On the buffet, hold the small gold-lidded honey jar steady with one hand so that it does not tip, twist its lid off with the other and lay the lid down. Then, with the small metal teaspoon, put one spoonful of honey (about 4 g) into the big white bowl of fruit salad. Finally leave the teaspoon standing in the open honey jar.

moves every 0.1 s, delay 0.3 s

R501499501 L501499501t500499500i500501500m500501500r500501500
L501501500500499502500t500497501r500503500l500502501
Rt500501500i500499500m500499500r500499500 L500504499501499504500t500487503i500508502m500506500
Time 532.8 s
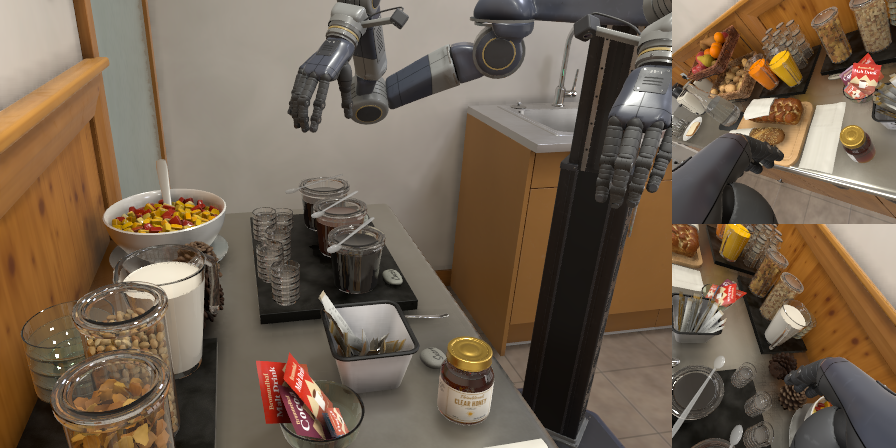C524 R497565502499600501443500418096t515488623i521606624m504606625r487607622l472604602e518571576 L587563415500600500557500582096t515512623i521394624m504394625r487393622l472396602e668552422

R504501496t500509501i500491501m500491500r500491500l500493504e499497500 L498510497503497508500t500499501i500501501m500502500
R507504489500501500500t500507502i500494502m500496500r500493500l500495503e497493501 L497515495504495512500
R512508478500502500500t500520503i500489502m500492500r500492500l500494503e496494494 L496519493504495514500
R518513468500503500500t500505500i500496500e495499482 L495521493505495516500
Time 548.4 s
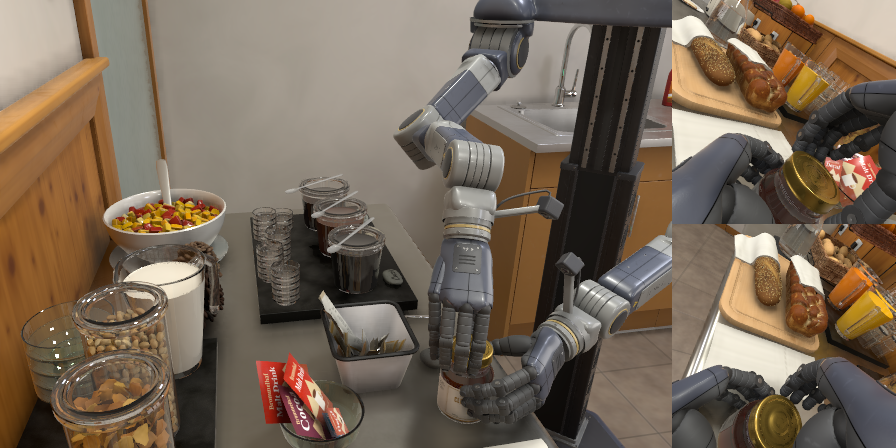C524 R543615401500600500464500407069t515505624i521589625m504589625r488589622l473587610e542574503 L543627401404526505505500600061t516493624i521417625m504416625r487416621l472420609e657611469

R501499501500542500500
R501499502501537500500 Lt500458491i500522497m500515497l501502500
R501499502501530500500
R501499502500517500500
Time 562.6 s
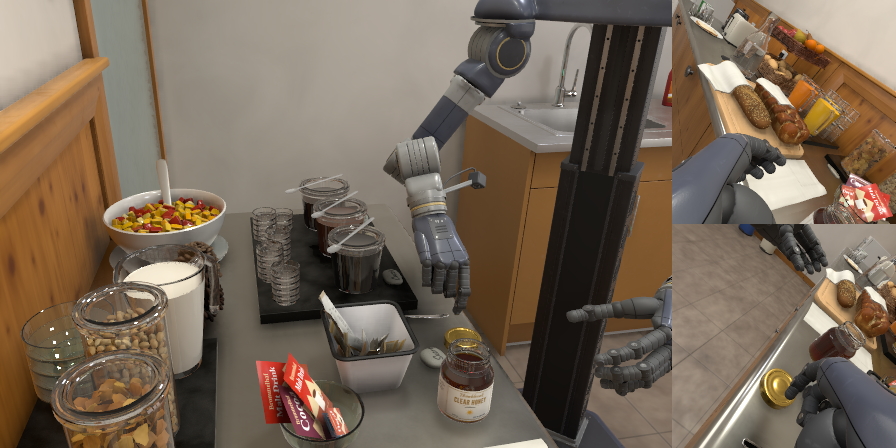C524 R545628454500600500527500404033t516514610i515582615m506544575r490540567l479539560e541602551 L580611399403526505505500600088t515505624i521402625m504402625r487401621l472401605e692609471

R498502505t501506500i501494500
R499502504t500501499i501496499m500500498r500501498l500501499
R499502504t499494500i500497500m500500499r500500499l500501500
R499502503t500499500i500496500
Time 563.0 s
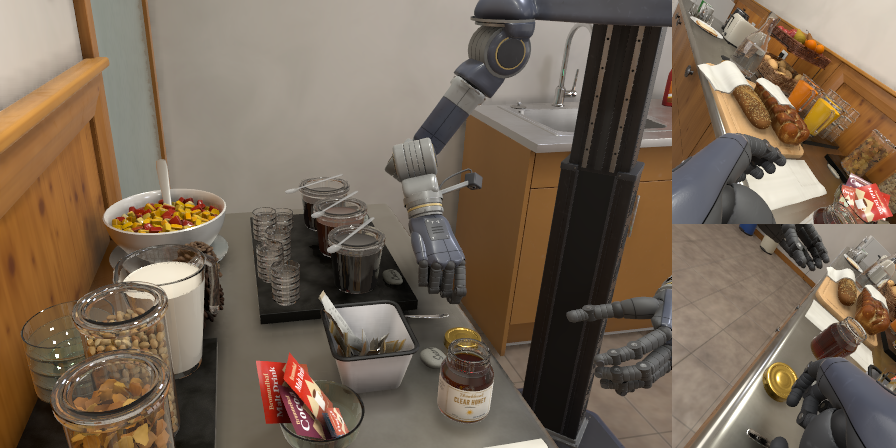C524 R544630456500600500527500404015t517527606i517569608m506544575r490540567l479539560e542603553 L580611399403526505505500600088t515505624i521402625m504402625r487401621l472401605e692609471

R500502502t500502500m500500501l500500501
R501503501t501504500
R501503501t500503500
R500503501t501508497i502491496m500500498r500501498l500500498
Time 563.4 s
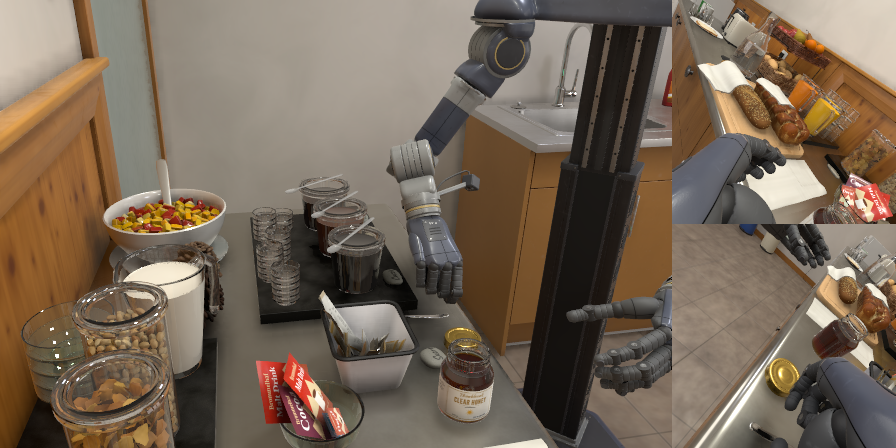C524 R544631457500600500527500404014t517525606i517566608m506544574r490540566l479539560e543604554 L580611399403526505505500600088t515505624i521402625m504402625r487401621l472401605e692609471

R500503501t500502500i500499500m500500501r499500500l500499500
R501503501t500503499i500497499m501500500l500500499
R501504501t500498501i499504502m500500501r500500501l500500501
R500505501t500498501
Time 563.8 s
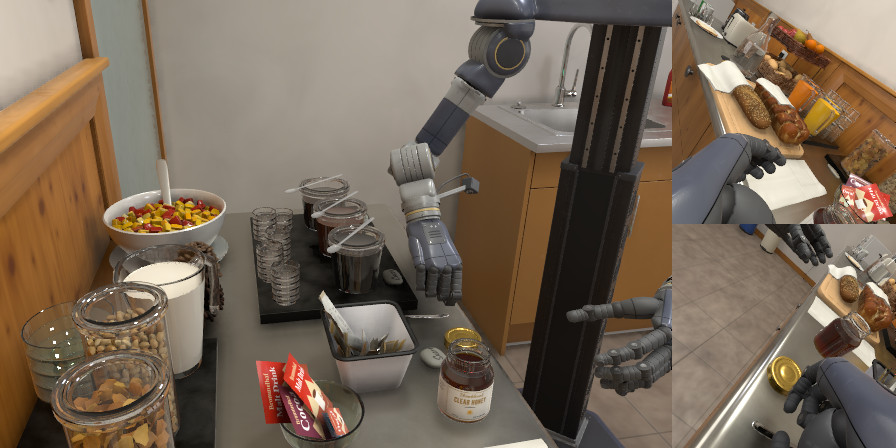C524 R544632457500600500527500404005t518532605i519561606m506543573r490540565l478539559e543604554 L580611399403526505505500600088t515505624i521402625m504402625r487401621l472401605e692609471

R500505501
R501505501
R501505501
R500505501
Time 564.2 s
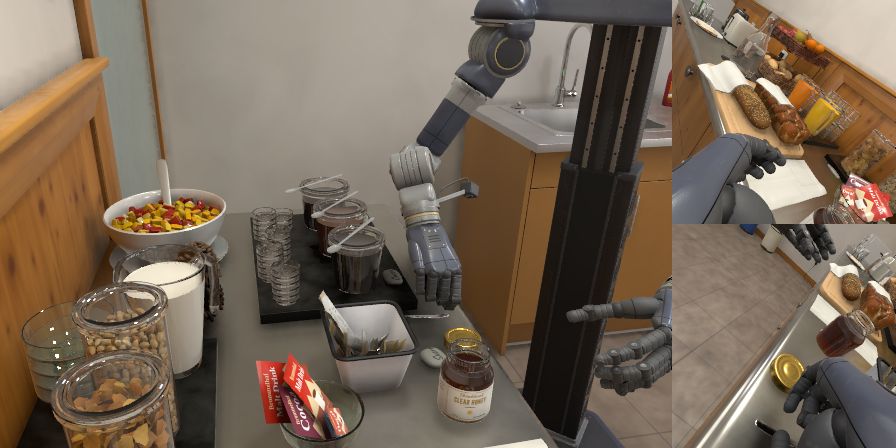C524 R544635457500600500527500404009t517530606i518564608m506543574r490540566l478539560e544605555 L580611399403526505505500600088t515505624i521402625m504402625r487401621l472401605e692609471

R500504501
R500503501
R500502501
hold
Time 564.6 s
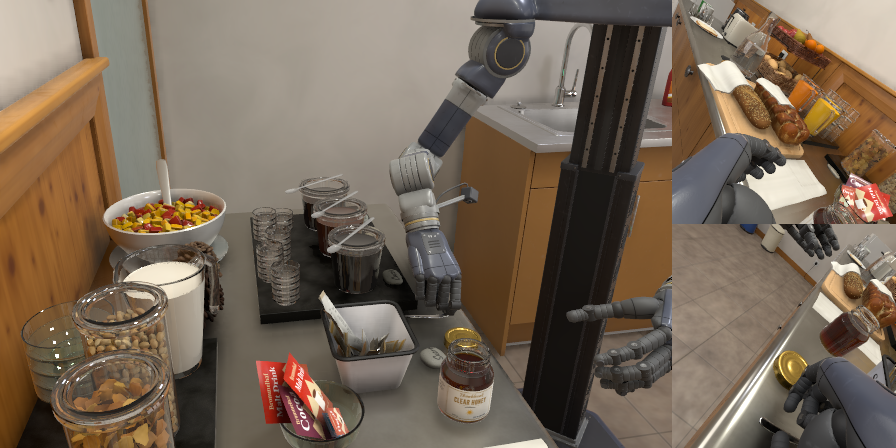C524 R544637457500600500527500404010t517529606i518565608m506543574r490540566l478539560e545606555 L580611399403526505505500600088t515505624i521402625m504402625r487401621l472401605e692609471

hold
hold
R501502501
R501506501
R501509501
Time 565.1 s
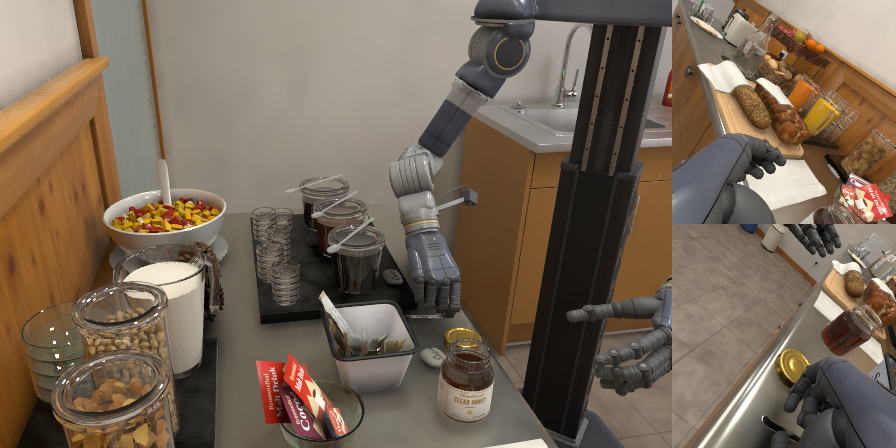C524 R544638457500600500527500404010t517529606i518565608m506543574r490540566l478539560e546606555 L580611399403526505505500600088t515505624i521402625m504402625r487401621l472401605e692609471

R501509500500499500500
R501507501
R500505501
hold
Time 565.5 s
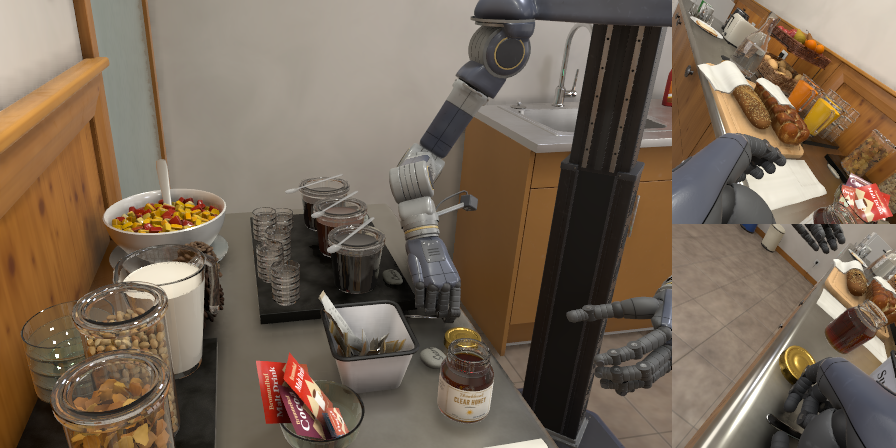C524 R544641457500600500527500404010t517529606i518565608m506543574r490540566l478539560e547606555 L580611399403526505505500600088t515505624i521402625m504402625r487401621l472401605e692609471

R500502501
hold
hold
R500501501
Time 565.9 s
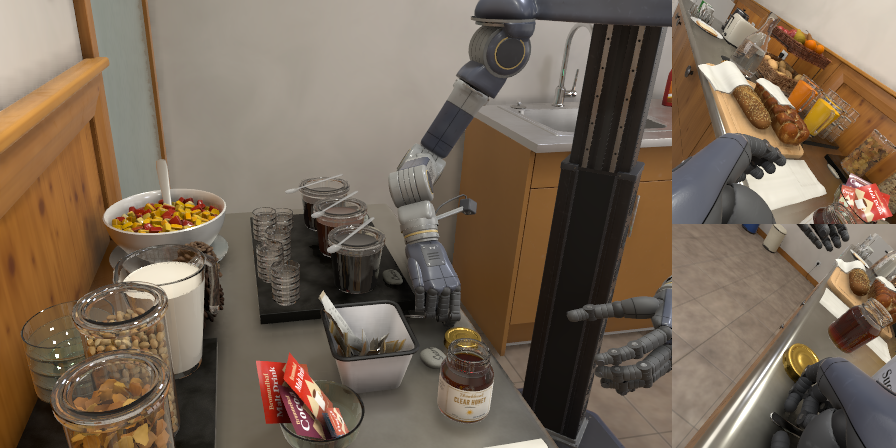C524 R544642457500600500528500404010t517529606i518565607m506543574r490540566l478539560e547607555 L580611399403526505505500600088t515505624i521402625m504402625r487401621l472401605e692609471

R500499501t500504500i500497501
Rt500505500i500496501
Ri500496500
Ri500495500
Rt500501500i501495500
Rt500501500i500495500
Rt500502500i500495500
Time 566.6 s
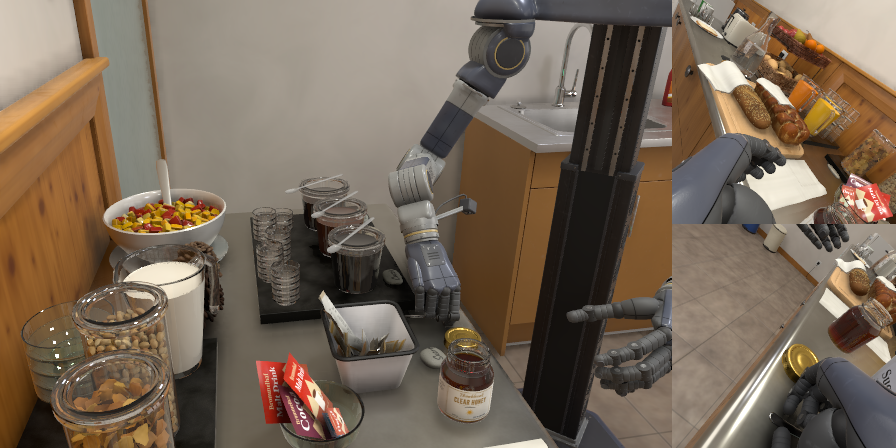C524 R544642456500600500528500404003t517534606i518561608m506543574r490540566l478539560e547607555 L580611399403526505505500600088t515505624i521402625m504402625r487401621l472401605e692609471

Rt500503500i500495500
Rt500503500i500495500
Rt500500499i500499499
Rt501503497i501497497m500500498r500500497l501500498
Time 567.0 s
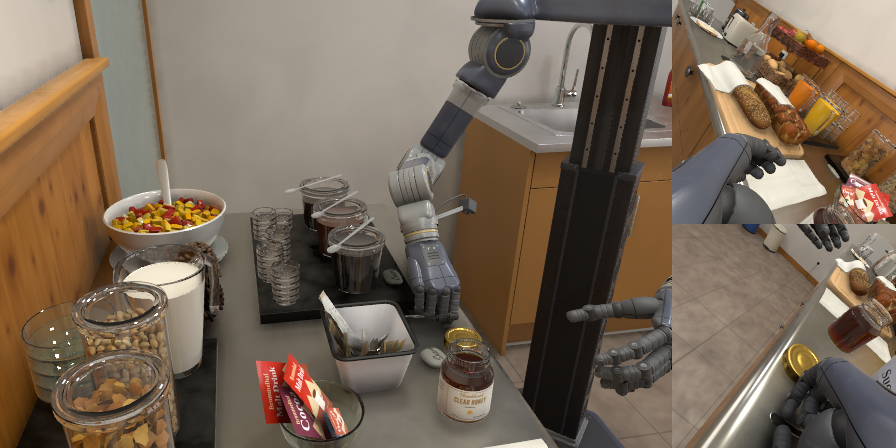C524 R544642457500600500528500404000t517535606i519556608m506543574r490540566l478539560e547607555 L580611399403526505505500600088t515505624i521402625m504402625r487401621l472401605e692609471

Rm500500497
Rt501504498i501496498m500500497r500500497l501500497
Ri500496499m500500497r500500497
Rm500500497r500500497l501500498
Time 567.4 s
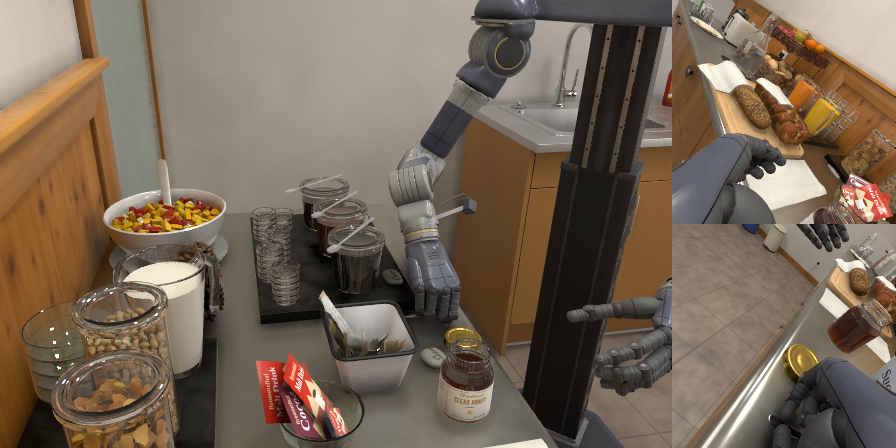C524 R544642457500600500528500404000t518535606i519555607m506543573r490540564l479539559e547607555 L580611399403526505505500600088t515505624i521402625m504402625r487401621l472401605e692609471

Rt500505498m500500497r500500497l500500498
hold
Rt500504498m500500497r500501498l500501498
R500499501
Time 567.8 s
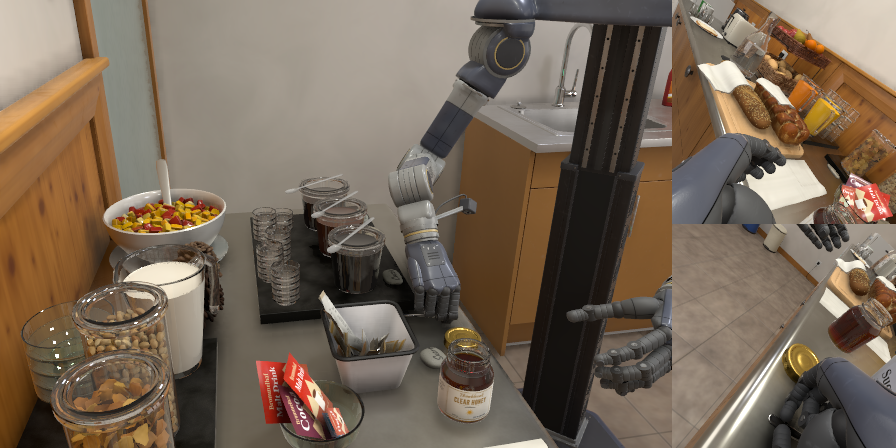C524 R544642457500600500528500404000t518535606i519554608m506543569r490540561l479539556e547607555 L580611399403526505505500600088t515505624i521402625m504402625r487401621l472401605e692609471

R500497501
R501494501m500501499r499501499l500501499
R501492501
R500491501e493496499
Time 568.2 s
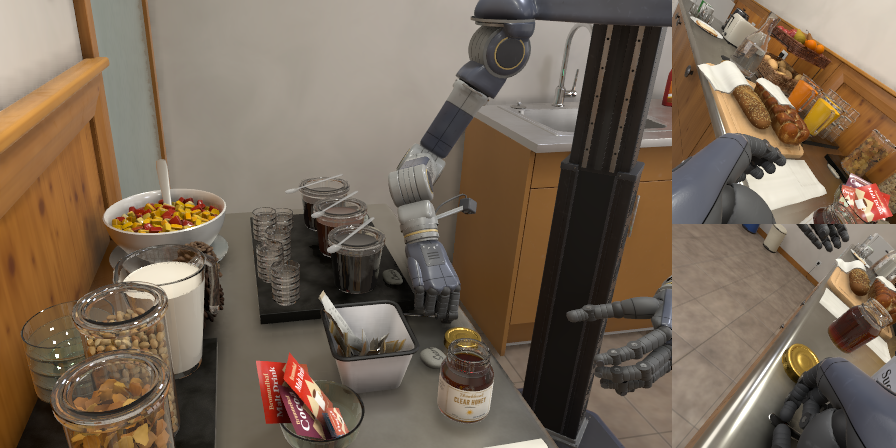C524 R544642457500600500528500404000t518535606i519554608m506543566r490541559l479540553e547606555 L580611399403526505505500600088t515505624i521402625m504402625r487401621l472401605e692609471

R500490501
R501490501
R501491500
R501494501
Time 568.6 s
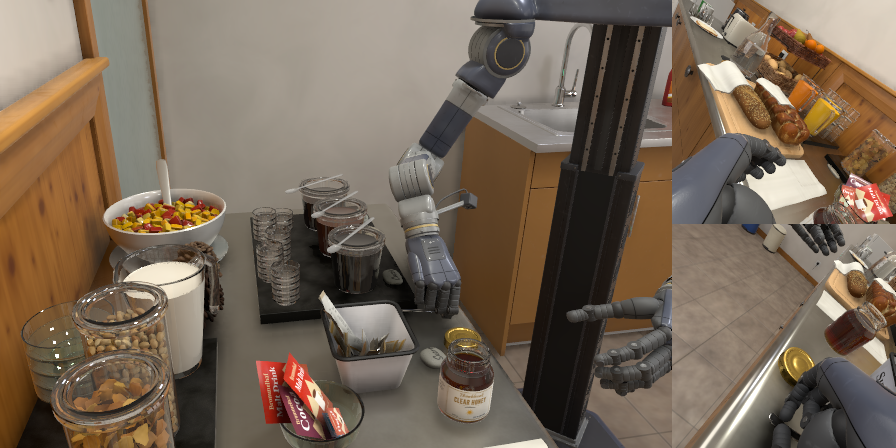C524 R544638457500600500528500404000t518535606i519554608m506544565r490541558l478541553e545605555 L580611399403526505505500600088t515505624i521402625m504402625r487401621l472401605e692609471

hold
hold
hold
R500504500
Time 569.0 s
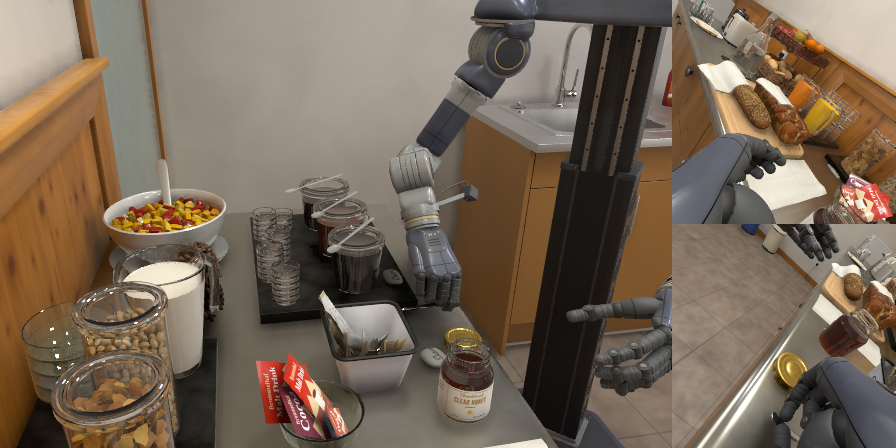C524 R544635457500600500528500404000t518536606i519554608m506544565r490541558l478541553e544605555 L580611399403526505505500600088t515505624i521402625m504402625r487401621l472401605e692609471

R500509500
R501511501
R500509501t499504499i501495497r500501499
R500506501
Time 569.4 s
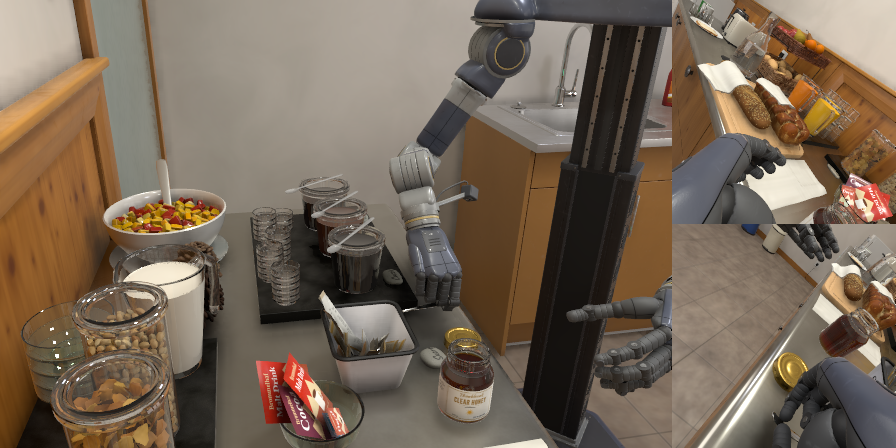C524 R544637456500600500528500404000t518536606i519554608m506544565r490541558l478541553e545605555 L580611399403526505505500600088t515505624i521402625m504402625r487401621l472401605e692609471

R501505501t500502500i500498499
R501503501t501499500i500502500m500500502r500500502l501499501
Rt500495500i499508501m500501504l500500503
Rt500492502i498512501m500500504r500500505l500499504
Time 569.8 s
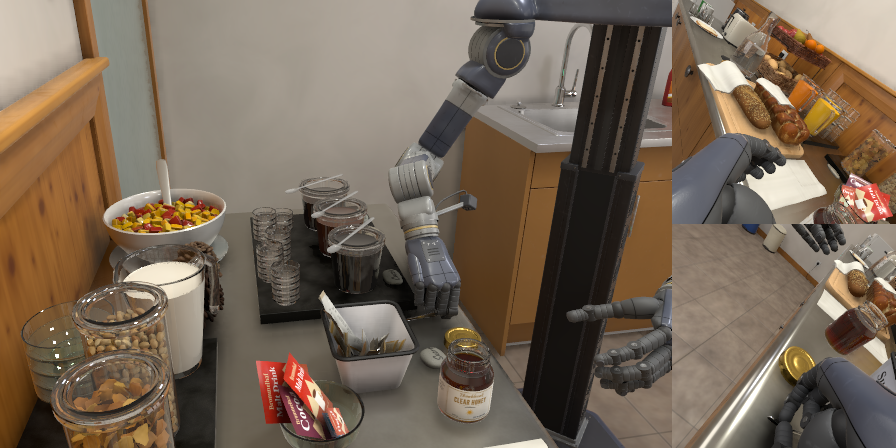C524 R544640456500600500528500404000t517538605i519552607m506544565r490542557l478541553e546606555 L580611399403526505505500600088t515505624i521402625m504402625r487401621l472401605e692609471

Rt500493501i499510501m500498505r500499503
Rm500498505r500499503l500500503
Ri500502500r500500502l500500502
Rm500501503r500500502
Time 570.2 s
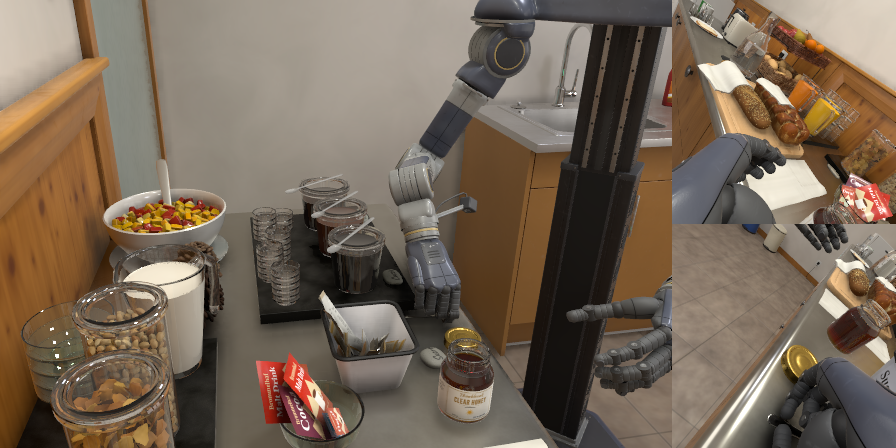C524 R544641457500600500528500404006t518532607i518561607m506544569r490542561l478540556e546606555 L580611399403526505505500600088t515505624i521402625m504402625r487401621l472401605e692609471

R500499501r500500502
R500495501
R500491501l501499501
R501490501r500499501
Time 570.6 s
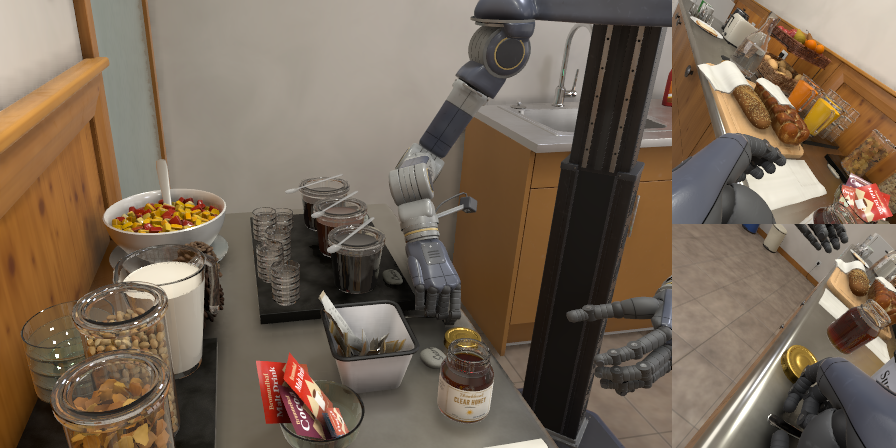C524 R544641457500600500528500404009t518530606i518564608m506543574r490541564l478540558e546606555 L580611399403526505505500600088t515505624i521402625m504402625r487401621l472401605e692609471

R501491501
hold
R500498501
hold
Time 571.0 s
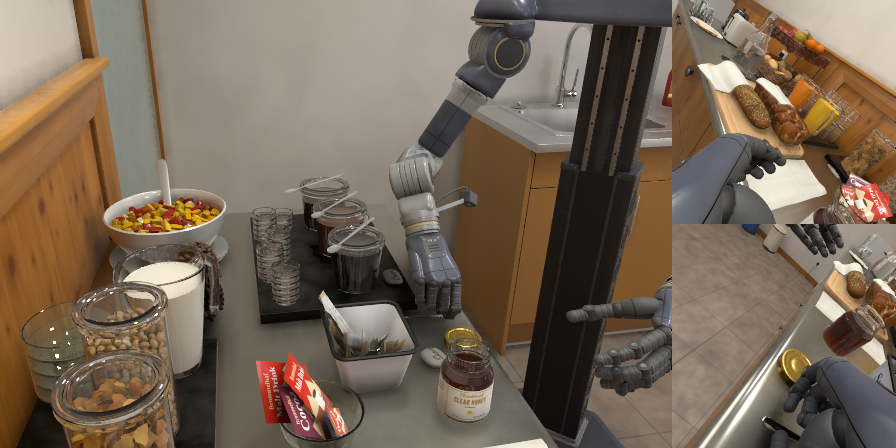C524 R544637457500600500528500404009t518530606i518564608m506544574r490540566l479539559e545605555 L580611399403526505505500600088t515505624i521402625m504402625r487401621l472401605e692609471

hold
R501502501500499500500
R501505502500498500500
R502508502500497500500
R501509502500497500500
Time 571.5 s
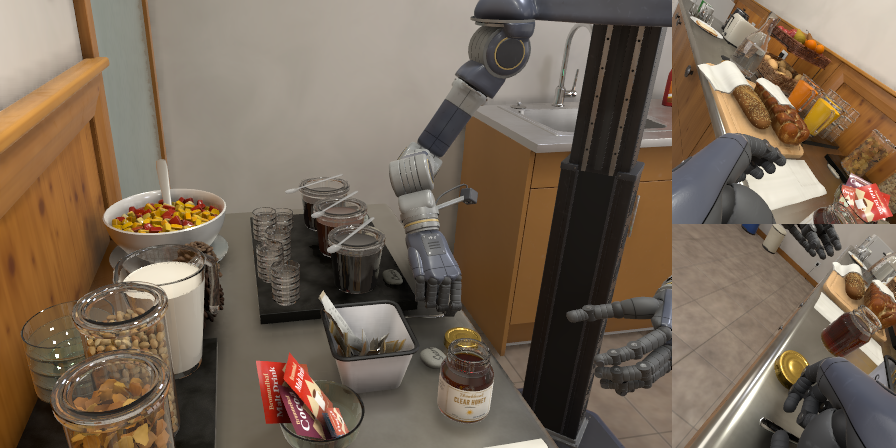C524 R544637457500600500528500404009t518530606i518564608m506544574r490540566l479539559e545605555 L580611399403526505505500600088t515505624i521402625m504402625r487401621l472401605e692609471

R501508501
R500505501
R501502501
hold
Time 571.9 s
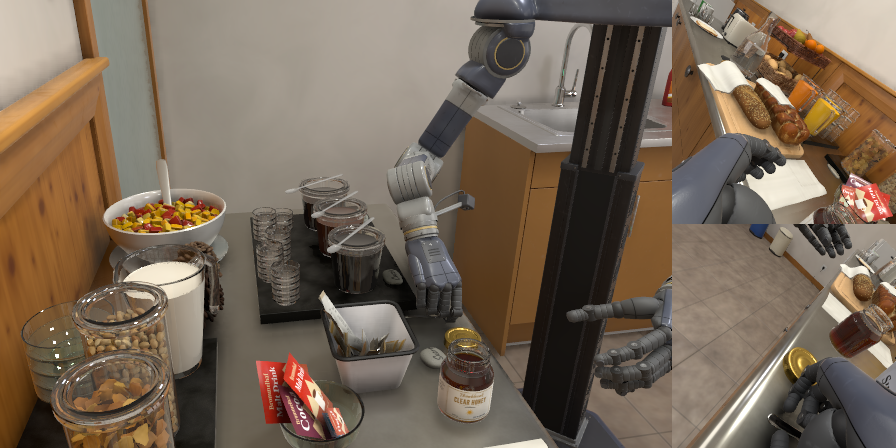C524 R544641457500600500531500405009t518530606i518564608m506544574r490540566l479539559e546606555 L580611399403526505505500600088t515505624i521402625m504402625r487401621l472401605e692609471

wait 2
R500500501
R500501501t500504500i500496500
Rt500505500i500495500
hold
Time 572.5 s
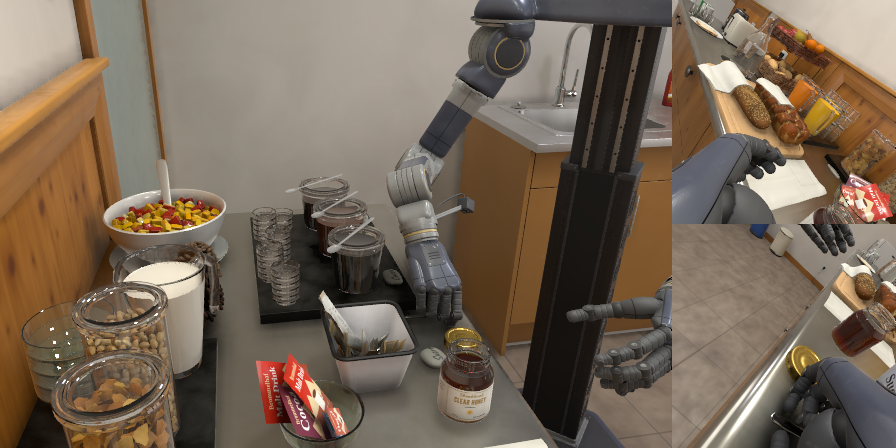C524 R544642457500600500532500405009t518530606i518564608m506544574r490540566l479539559e546606555 L580611399403526505505500600088t515505624i521402625m504402625r487401621l472401605e692609471

Ri501496500
Ri501496501
Rt500501500i501496501
Rt500502500i500496501
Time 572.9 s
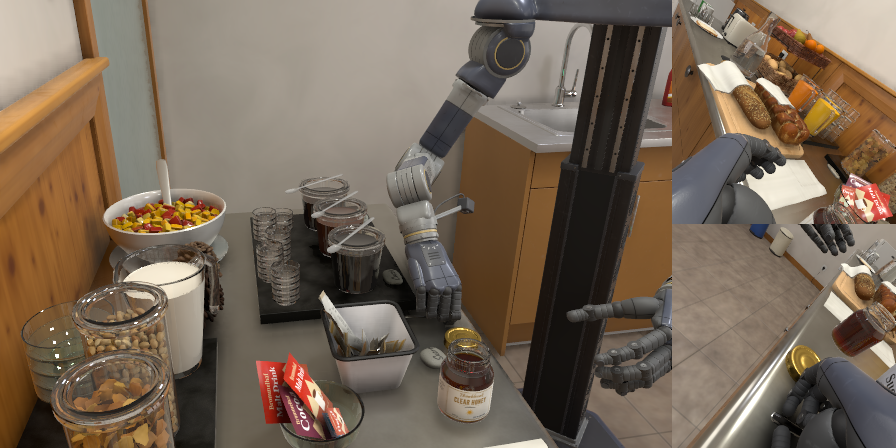C524 R544642457500600500531500405002t518535606i518559607m506544574r490540566l479539559e546606555 L580611399403526505505500600088t515505624i521402625m504402625r487401621l472401605e692609471

Rt500503500i500495500
Rt500501500i500498500
Rt500501499i500499499m500500499
Rt500503497i500497498m500500497r500500497l500500497
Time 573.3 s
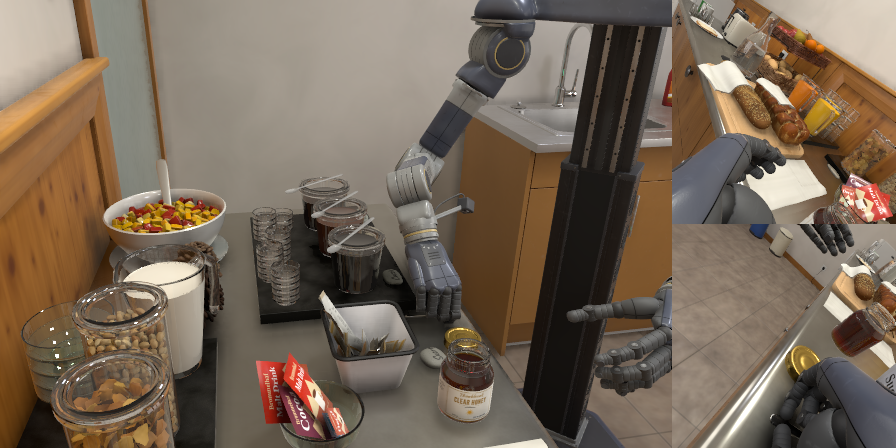C524 R544642457500600500531500405000t518536607i519555608m506544574r490540566l479539559e546606555 L580611399403526505505500600088t515505624i521402625m504402625r487401621l472401605e692609471

Rl501500497
Rt501504498i501496499m500500497r500500497
Rm500500497r500500497l501501498
hold
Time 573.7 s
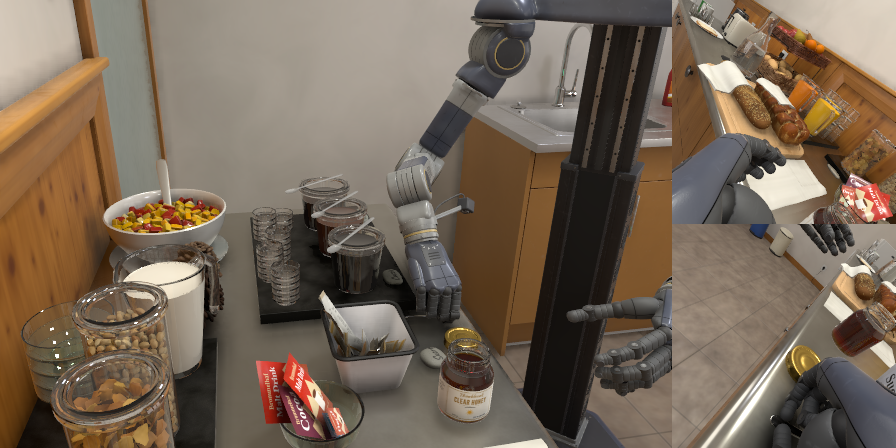C524 R544642457500600500531500405000t517536606i519554607m506544572r490540563l479539557e546606555 L580611399403526505505500600088t515505624i521402625m504402625r487401621l472401605e692609471

Rt500504498i500497499m500500497r500500497l500500498
R500499501m500500497l500500498
R500497501
R501494501t501505498m500500497r500501498l500501498
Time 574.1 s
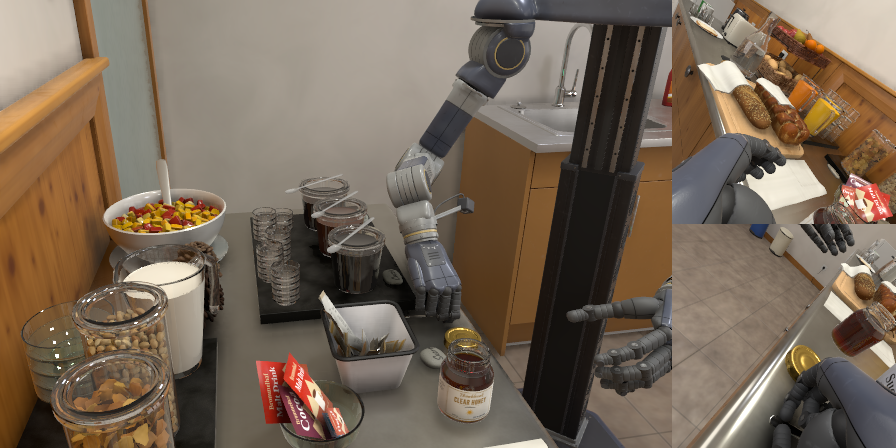C524 R544642457500600500531500405000t518535606i519554607m506544569r490540561l479540555e546606555 L580611399403526505505500600088t515505624i521402625m504402625r487401621l472401605e692609471

R501492501
R501491501
R501490500m500501499r500502499
R500490500e492495499
